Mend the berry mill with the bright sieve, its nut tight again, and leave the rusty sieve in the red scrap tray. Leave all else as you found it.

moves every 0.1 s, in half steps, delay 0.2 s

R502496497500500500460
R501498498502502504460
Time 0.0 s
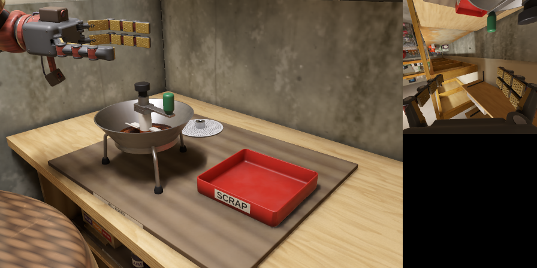C524 R471524402596507475526495597132e424452342

R502498504508504510460
R502500511513508516500
R504500515518512524460
R502502518522514529460
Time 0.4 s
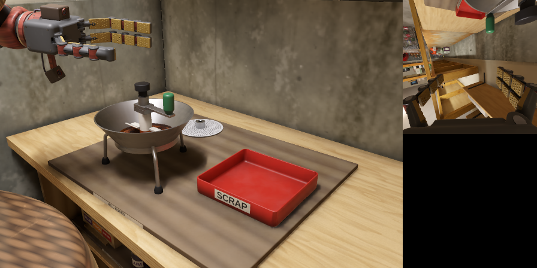C524 R471525403596512473528493596128e424451342

R502502518522516532460
R502502518522516532460
R504502519524514533460
R504502519525514531461
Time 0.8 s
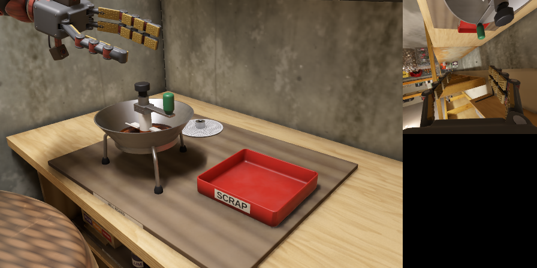C524 R471526407588534467539487591094e427448342

R502500518523514530500
R501502520523514530500
R501502520523514530500
R503504521523516530500
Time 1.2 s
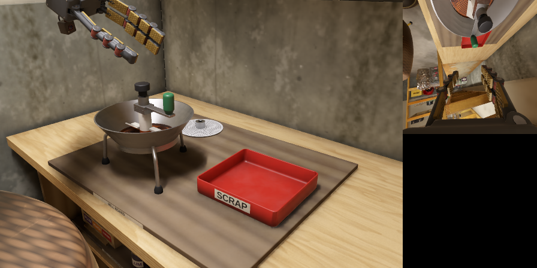C524 R472527411575557466551483584057e430444340

R503504521522516532500
R503504521522514532500
R501504520523514530500
R501506520523514530500
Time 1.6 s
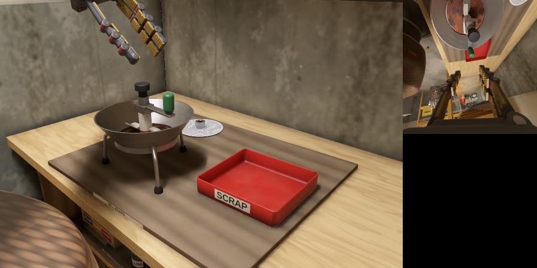C524 R472528416557576469564482575051e434441339

R501506520523516530500
R503506521523514530500
R503504521525514531500
R501506520524514533500
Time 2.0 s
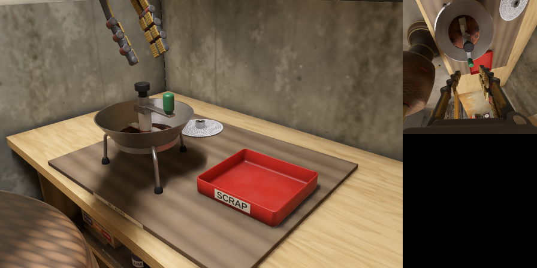C524 R472530421537590477575486565051e438439336

R501506520522516532500
R501506520522514529500
R502504518521514526500
R501504513517510521500
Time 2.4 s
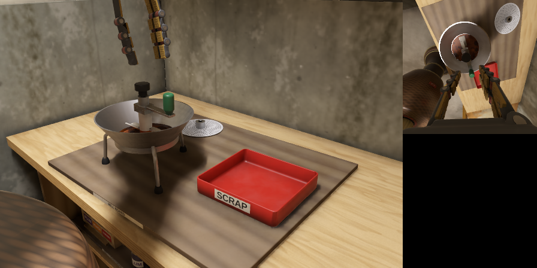C524 R472532426515598489583494555051e443437334

R502502508512508515500
R501500503506504509500
hold
R501496498
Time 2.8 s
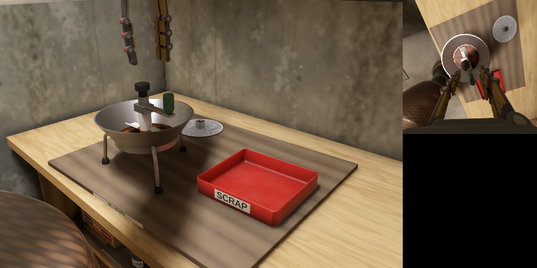C524 R472533429501600499587499549051e445437331

Re503470514
Re504470512
R501498496
hold
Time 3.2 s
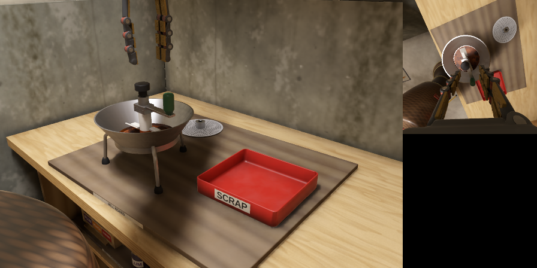C524 R472533429500600500587500549051e446436332

hold
hold
hold
R502494497
R502494494
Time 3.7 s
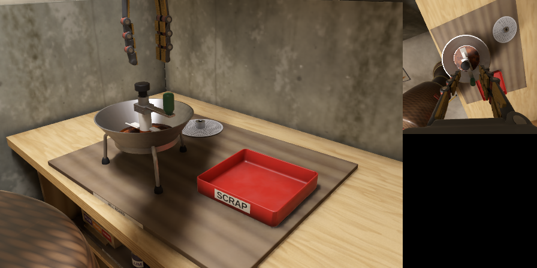C524 R472533429500600500587500549051e446434332

hold
hold
hold
R494512498
R488526499502500501500
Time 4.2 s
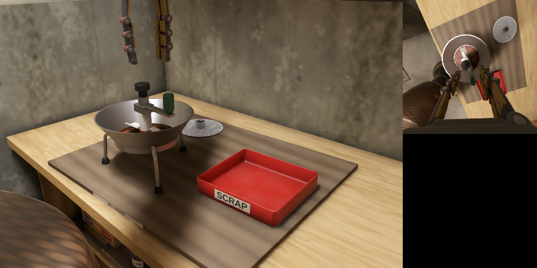C524 R472533429500600500587500549051e446434332

R482542498
R482544498
R486546496
R493538496
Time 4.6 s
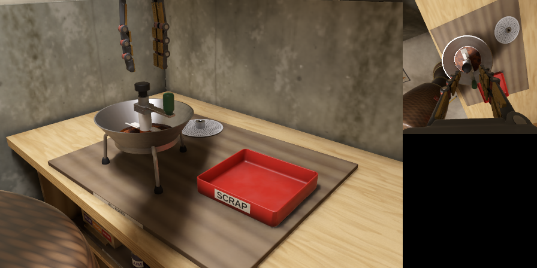C524 R470537429500600500587500549051e445435333

R498532496
R501524496
R501512498
R501502498
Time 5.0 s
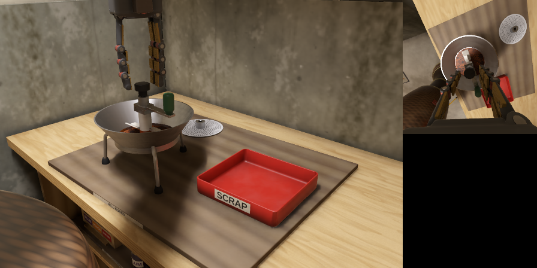C524 R468546429500600500587500549051e445438334

hold
R501496496501500498468
hold
hold
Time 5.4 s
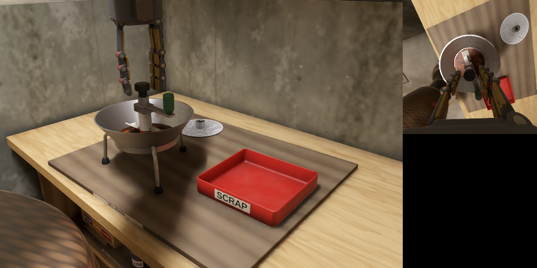C524 R468548429500600500587500549051e445438335

hold
hold
hold
hold
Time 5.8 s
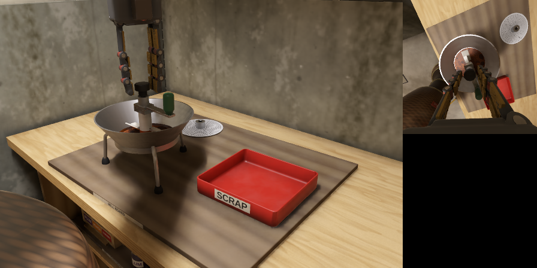C524 R468548429501600501587499549039e445438335

hold
hold
hold
hold
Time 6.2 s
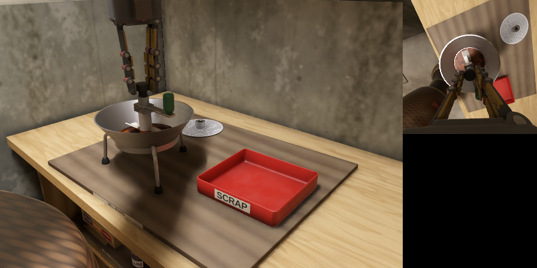C524 R468548429500600501587499549030e445438335

hold
R501500498
R501502498502492501500
R501502498502454501500
R501502498500412500500
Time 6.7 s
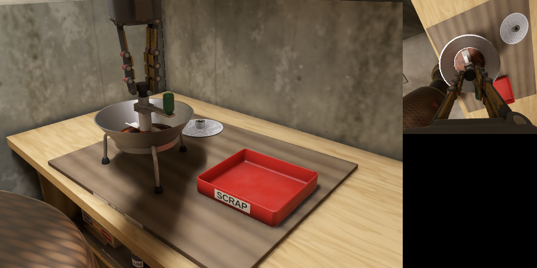C524 R468548429500600500587499549029e445438335

R501502498500388500500
R501502498500382500500
R501500498500380500500
R501500498500380500500
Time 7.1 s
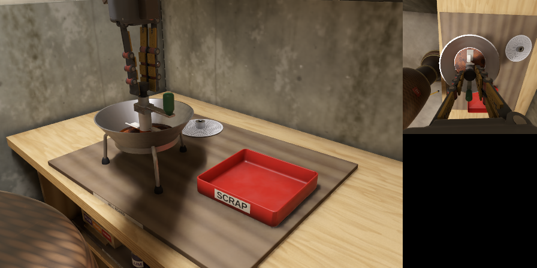C524 R468548429500600501554499584029e445438335

R501498498500380500500
R501496498500380500500
R501496498500382500500
R501496498500382500500
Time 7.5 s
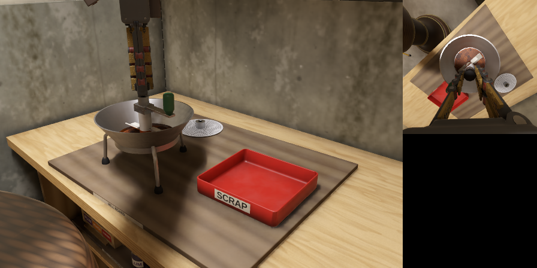C524 R468548429500600501475499597029e446437336

R501496498500380500500
R501496498500380500500
R501496498500382500500
R501496498500382500500
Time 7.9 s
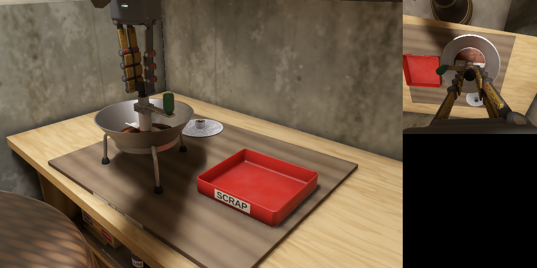C524 R468548429500600500412500548029e446436336

R501496498502380501500
R501496498502380501500
R501496498501380498500
R501496498501382498500
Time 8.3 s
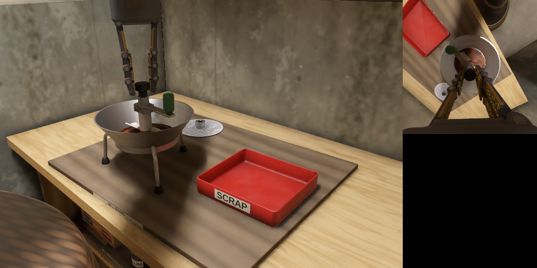C524 R468548429500600500405500469029e446435337

R501496498500382500500
R501496498500382500500
R501496498502382501500
R501496498502382501500
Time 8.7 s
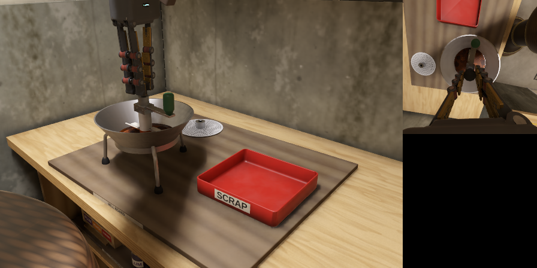C524 R468548429500600500458500409029e446434337

R501496498503382499500
R501496498501382498500
R501496498500382500500
R501496498502390501500
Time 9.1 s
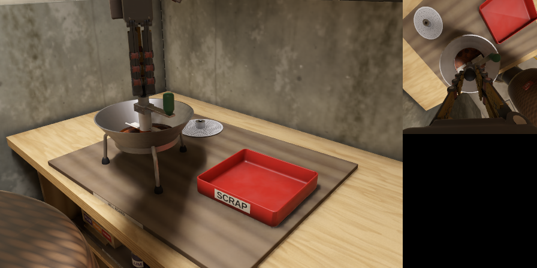C524 R468548429500600500538500408029e446433337

R501496498502428501500
R501496498502470501500
hold
hold
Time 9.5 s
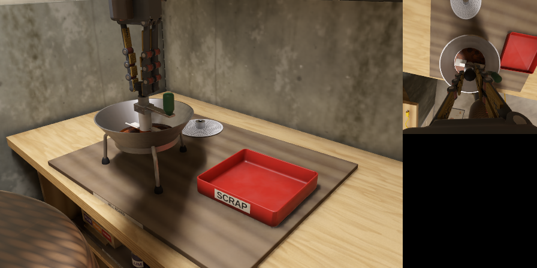C524 R468548429500600500589500455029e446432338

R501496498502500501511
hold
hold
hold
hold
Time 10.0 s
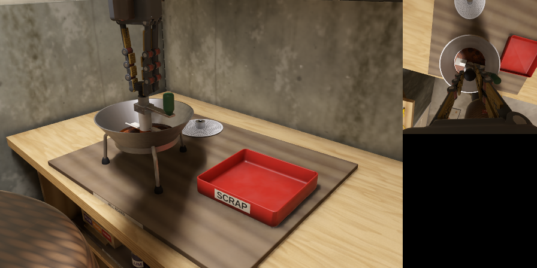C524 R468548429500600500590500457030e446432338

hold
R501496496500508500500
R501496496500544500500
R502498497500584500500
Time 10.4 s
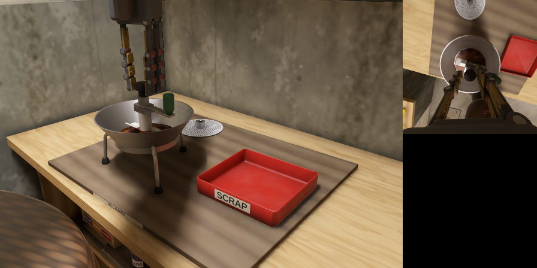C524 R468548429500600501590501457040e446432337

R502498497500608500500
R501498498500614500500
R499496497500614500500e501506506
R499496497500612500500
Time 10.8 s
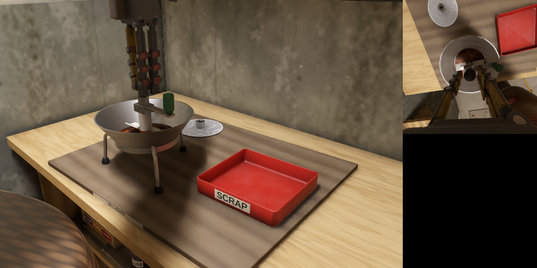C524 R468548429500600501552501415040e446431338

R501496496500612500500
R501496498500612500500
R502498497500614500500
R501498498500614500500
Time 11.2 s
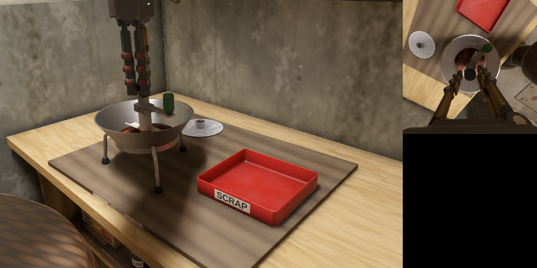C524 R468548429500600501477501403040e446431337

R502496497500612500500
R501496496502612501500
R502496497502612501500
R501496498500614500500
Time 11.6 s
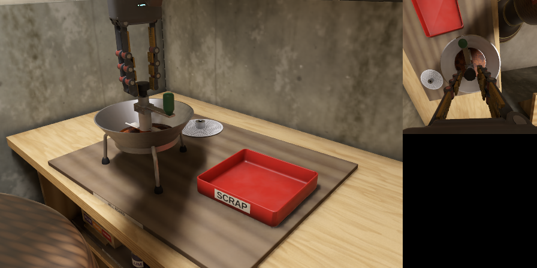C524 R468548429500600501415501448040e446431338

R501496498499614502500
R499496497499612502500
R501496496500612500500
R501498496500612500500
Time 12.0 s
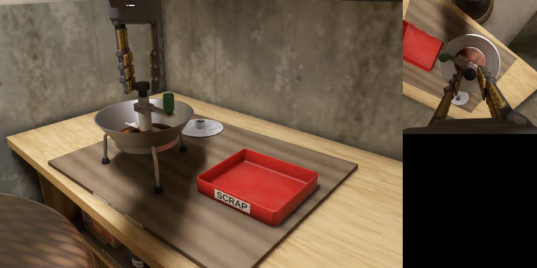C524 R468548429500600501403500524040e446430339

R501498496500614500500
R502498497500614500500
R501496498500612500500
R501496498502612501500
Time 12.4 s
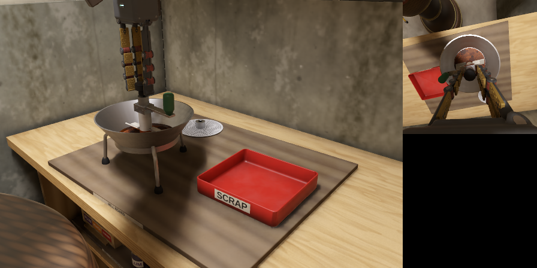C524 R468548429500600500448500586040e446429339

R501496498502612501500
R501496496500614500500
R501496496500614500500
R499498497500606500500
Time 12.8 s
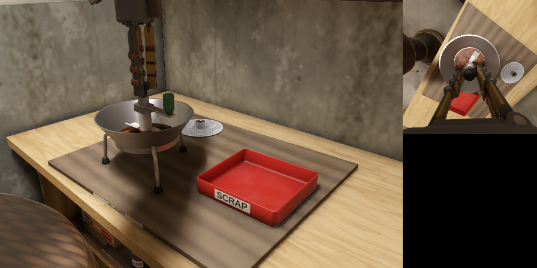C524 R468548429500600501524499597040e446429339

R501496498500568500500
R501496498500528500500
hold
R502498497502500501478
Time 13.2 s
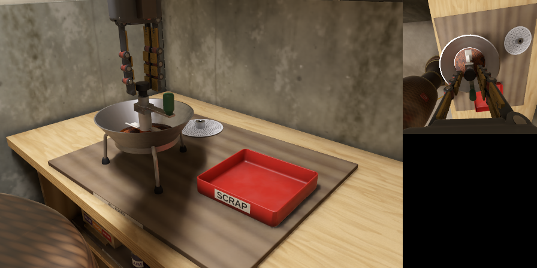C524 R468548429500600500574500567040e446428340

hold
hold
hold
R499496497
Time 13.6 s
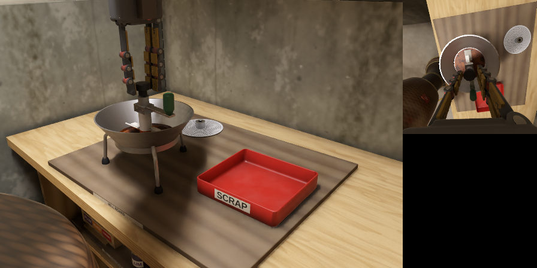C524 R468548429500600501575500566038e447428339

hold
hold
hold
R501496498500492500500
